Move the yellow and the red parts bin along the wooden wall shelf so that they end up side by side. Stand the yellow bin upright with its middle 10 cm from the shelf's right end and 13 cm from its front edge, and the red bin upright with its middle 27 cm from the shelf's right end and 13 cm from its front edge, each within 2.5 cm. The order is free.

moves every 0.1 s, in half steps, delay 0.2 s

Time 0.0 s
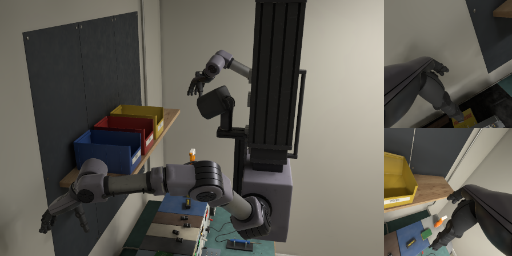C520 R502633715485599505455489589096t515488623i526605624m505606625r484606622l460602603e595620681 L404674498500600500598500482096t515512623i526395624m505394625r484394622l460398603e507625479

hold
B498499501
B492495504
B484490509
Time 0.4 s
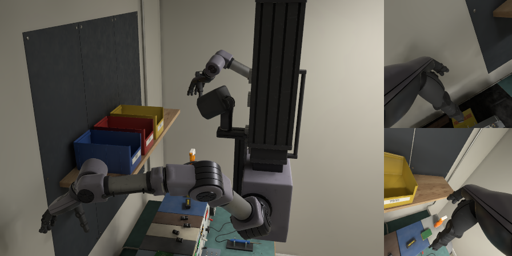C520 R502632715485599505455489589096t515488623i526605624m505606625r484606622l460602603e595620681 L405674498500600500598500482096t515512623i526395624m505394625r484394622l460398603e507625479

B476484513
B469480517
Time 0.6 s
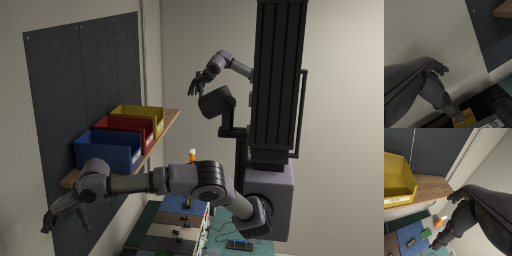C520 R504632715485599504454489588096t515488623i526605624m505606625r484606622l460602603e597620683 L409674498500600500599500483096t515512623i526395624m505394625r484394622l460398603e512625480

B462475521
B456471524
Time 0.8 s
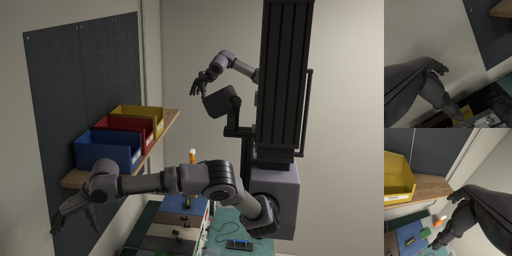C520 R508632716485599504452489587096t515488623i526605624m505606625r484606622l460602603e601620686 L418674497500600500599500485096t515512623i526395624m505394625r484394622l460398603e521625481

B451468527
B448466529
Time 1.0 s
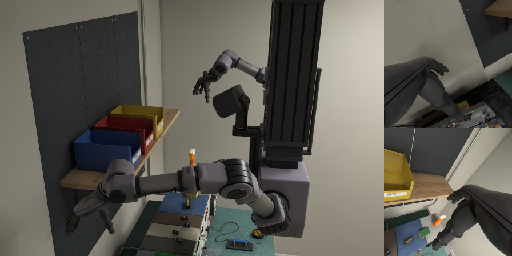C520 R513633718485599503449489585096t515488623i526605624m505606625r484606622l460602603e607620692 L431674495500600500599500489096t515512623i526395624m505394625r484394622l460398603e535625484

B444463531
B441461532
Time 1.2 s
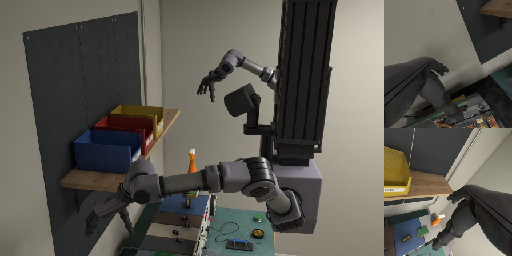C520 R519633721485599503445489583096t515488623i526605624m505606625r484606622l460602603e614620698 L446674495500600500600500493096t515512623i526395624m505394625r484394622l460398603e550625487

B440460533
B441460533
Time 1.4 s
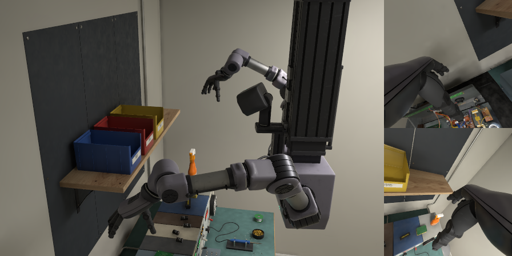C520 R526633724485599502441489580096t515488623i526605624m505606625r484606622l460602603e622620706 L464674495500600500600500498096t515512623i526395624m505394625r484394622l460398603e569625492

B443461532
B444462532
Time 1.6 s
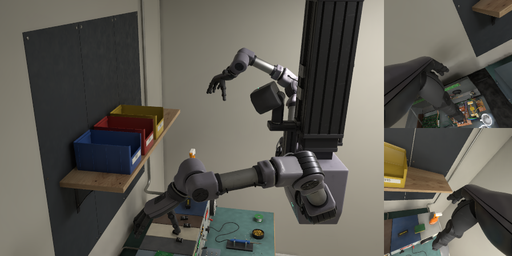C520 R533633728485599501437489577096t515488623i526605624m505606625r484606622l460602603e630620714 L482674496500600500600500503096t515512623i526395624m505394625r484394622l460398603e586625498

B448465529
B451468527
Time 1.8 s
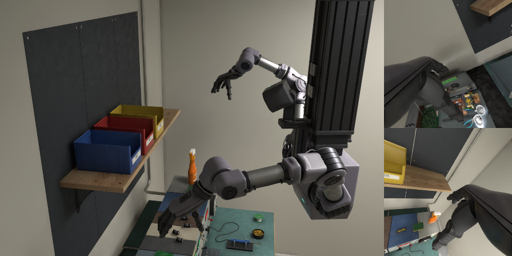C520 R539633732485599501434489574096t515488623i526605624m505606625r484606622l460602603e637620723 L499675498500600500600500507096t515512623i526395624m505394625r484394622l460398603e603625505

B455471524
B461475521
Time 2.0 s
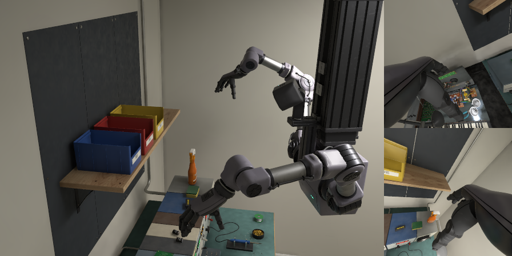C520 R544633735485599500431489571096t515488623i526605624m505606625r484606622l460602603e642620730 L514675500500600500599500511096t515512623i526395624m505394625r484394622l460398603e618625511

B469480517
B476484514
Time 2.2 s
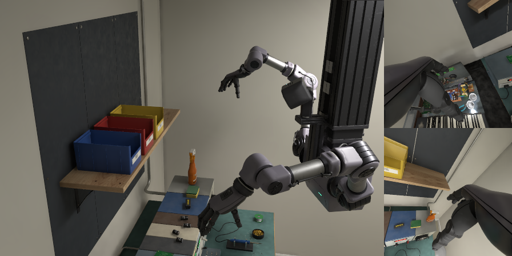C520 R549633738485599500429489569096t515488623i526605624m505606625r484606622l460602603e647620737 L526675502500600500599500515096t515512623i526395624m505394625r484394622l460398603e629625517

B484489509
B491495505
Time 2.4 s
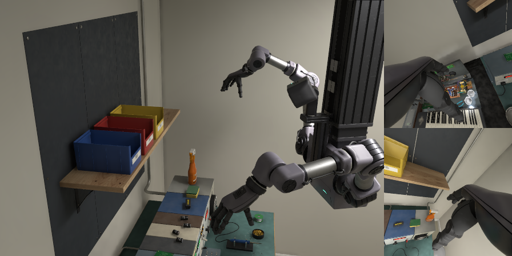C520 R551633740485599499427489568096t515488623i526605624m505606625r484606622l460602603e649620741 L533675503500600500599500517096t515512623i526395624m505394625r484394622l460398603e636625521

hold
hold
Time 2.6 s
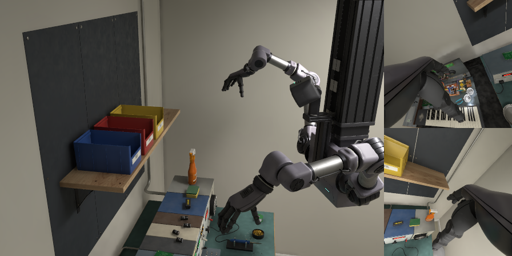C520 R552632741485599499427489567096t515488623i526605624m505606625r484606622l460602603e650620742 L537675504500600500598500518096t515512623i526395624m505394625r484394622l460398603e639625522

hold
hold
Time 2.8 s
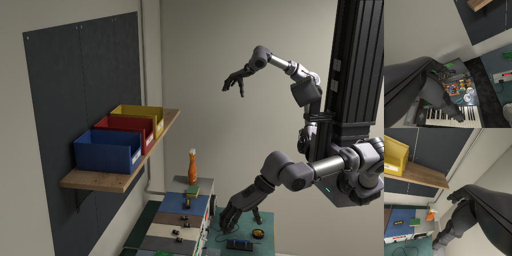C520 R552633741485599499427489567096t515488623i526605624m505606625r484606622l460602603e650620742 L536674504500600500598500518096t515512623i526395624m505394625r484394622l460398603e639625522

R497502499498500501500
R487508493485504506500t500503501i500497501m500496500r500496500l501497501
R477514487472506511500t500507501i499493501m500493500r501493500l501495503
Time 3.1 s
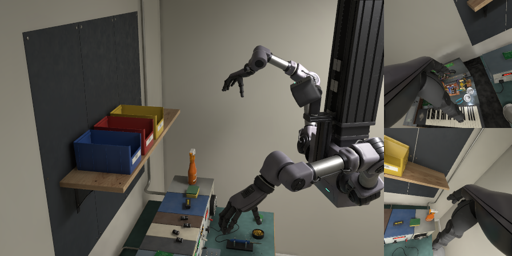C520 R552633741485599499427489567096t515488623i526605624m505606625r484606622l460602603e650620742 L536674504500600500598500518096t515512623i526395624m505394625r484394622l460398603e639625522

R471516484466508512500t500510501i499490501m500490500r501490500l501493503
R473516483466510512500t500511500i499490500m500490500r501490500l501494503
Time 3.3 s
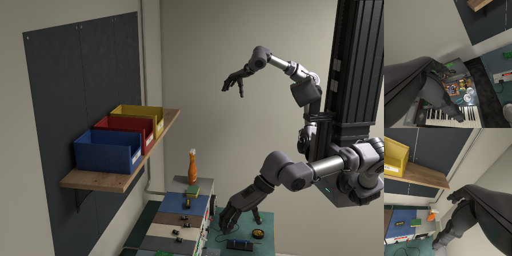C520 R550634740482598492428492569096t515489624i526604625m505604625r484604622l461600604e649621744 L536674504500600500598500518096t515512623i526395624m505394625r484394622l460398603e639625522

R473516483463510511500t500504500m500495500r500495500
R473514483463510511500t500509501i500497500m500497500r500495500l501495502
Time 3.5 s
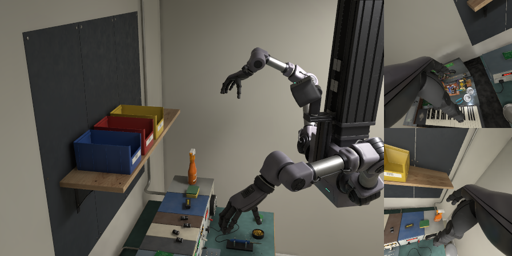C520 R547635737477596481430498572084t515497624i525596626m505597625r485597622l462596606e647623747 L536674504500600500598500518096t515512623i526395624m505394625r484394622l460398603e639625522

R473512485465510510500t500503500i500500499r500499500l500501500
R475510484464510508500t500503500i500497500m500496500r500497500l500499500
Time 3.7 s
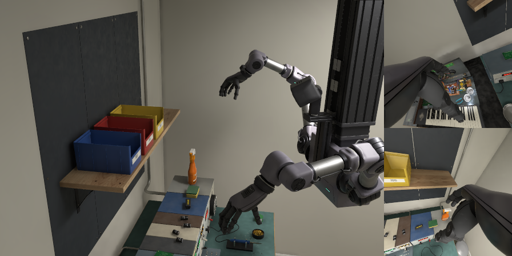C520 R544637735473591469433505574077t515500624i525592626m505594625r485593622l462593607e646626749 L536674504500600500598500518096t515512623i526395624m505394625r484394622l460398603e639625522

R478508485463510507500t500510500i500494500m500496500r500498500l501498501
R477508487463512507500t499500500i500498500m500499500r500499500
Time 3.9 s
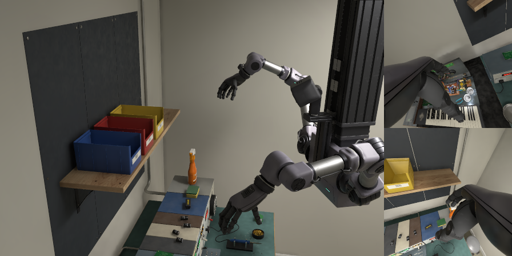C520 R541638733468585459435512575072t515504625i525591625m505593625r485592622l462593608e644628752 L536674504500600500598500518096t515512623i526395624m505394625r484394622l460398603e639625522

R479508486464512506500t500501500i500499500m500499500r500499500
R480508488463512504500t500495499i500502500
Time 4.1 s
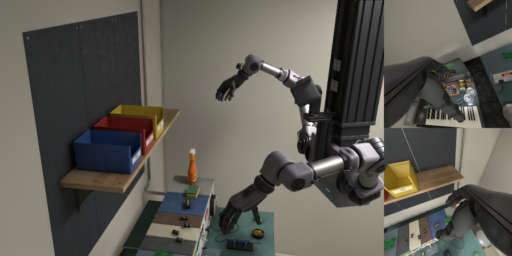C520 R538638731464578448438522576065t515509625i524587625m505590625r485590622l463591608e643631754 L536674504500600500598500518096t515512623i526395624m505394625r484394622l460398603e639625522

R480506488462510502500
R479504491462512502500t500498500
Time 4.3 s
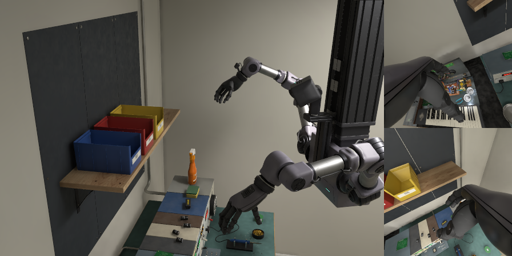C520 R536639729460570441441530575067t515507625i524588625m505590625r485590622l463590609e642633756 L536674504500600500598500518096t515512623i526395624m505394625r484394622l460398603e639625522

R479504491464512501500
R481504490464512501500
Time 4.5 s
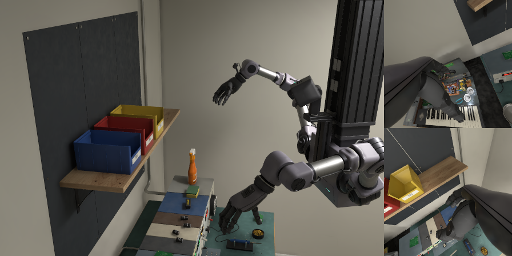C520 R534639728458561433443540572069t515505624i524589625m505590625r485590622l463590609e640636758 L536674504500600500598500518096t515512623i526395624m505394625r484394622l460398603e639625522

R482504492463510500500
R483504493463510500500
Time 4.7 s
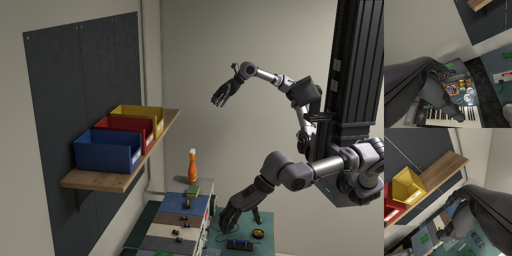C520 R531639727454551428447549569070t515504624i524589625m505590625r485590622l463590609e639639759 L536674504500600500598500518096t515512623i526395624m505394625r484394622l460398603e639625522

R482504496464512497500
R484502495464512497500
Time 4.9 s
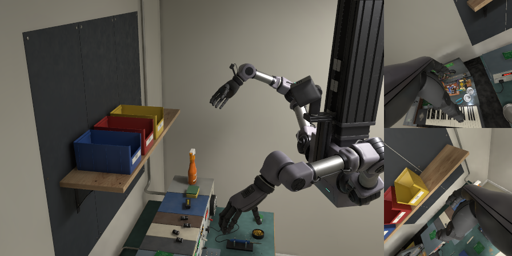C520 R529639726451541423449558563070t515505625i524589625m505590625r485590622l463590609e637641761 L536674504500600500598500518096t515512623i526395624m505394625r484394622l460398603e639625522

R482502496461512496500
R485502497461510496500
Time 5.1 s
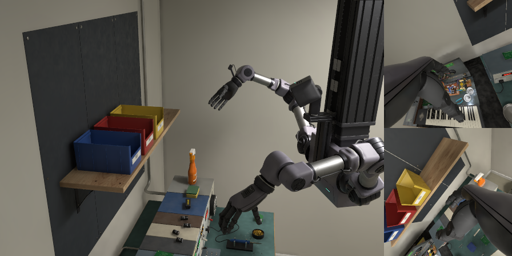C520 R527639725448532421453567557069t515505625i524589625m505590625r485590622l463590609e636644762 L536674504500600500598500518096t515512623i526395624m505394625r484394622l460398603e639625522

R484504500463510495500
R484504500465510494500
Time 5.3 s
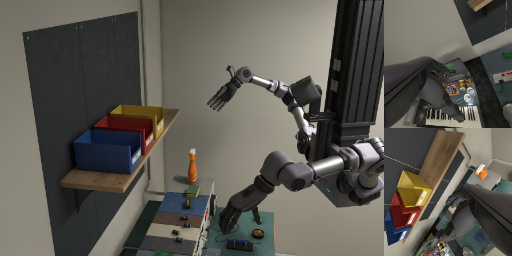C520 R525639724445521419456575549069t515505625i524589625m505590625r485590622l463590609e635647764 L536674504500600500598500518096t515512623i526395624m505394625r484394622l460398603e639625522

R484504500464510492500
R484504500464510492500
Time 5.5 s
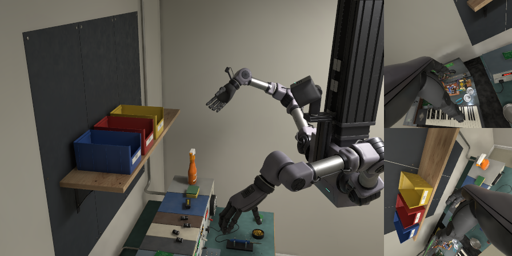C520 R524639725442511419459582540069t515505625i524589625m505590625r485590622l463590609e633650765 L536674504500600500598500518096t515512623i526395624m505394625r484394622l460398603e639625522

R485504501464510492500
R488504502464510492500
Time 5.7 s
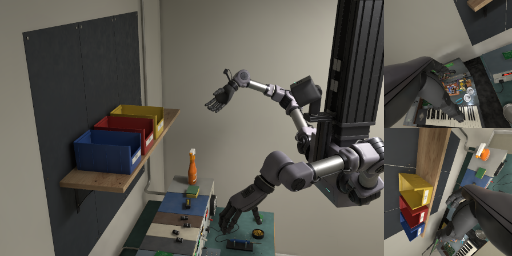C520 R522639724440502420463588530069t515505625i524589625m505590625r485590622l463590609e632653766 L536674504500600500598500518096t515512623i526395624m505394625r484394622l460398603e639625522

R488504502463508491500
R486504503463508491500
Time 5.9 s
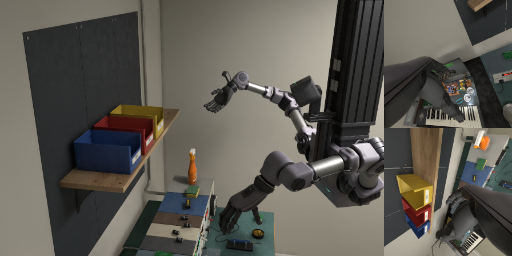C520 R520639725437493423466592520069t515505625i524589625m505590625r485590622l463590609e631656767 L536674504500600500598500518096t515512623i526395624m505394625r484394622l460398603e639625522

R485506506465508490500
R485506506465508490500
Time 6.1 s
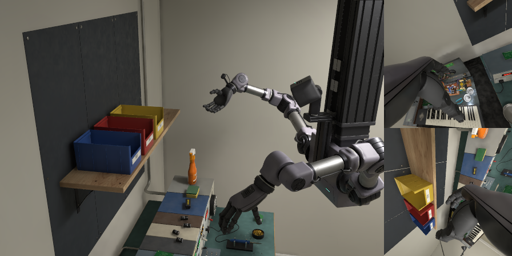C520 R519639725434485426470595508069t515505625i524589625m505590625r485590622l463590609e630659768 L536674504500600500598500518096t515512623i526395624m505394625r484394622l460398603e639625522

R485506506464508488500
R487508505466508487500
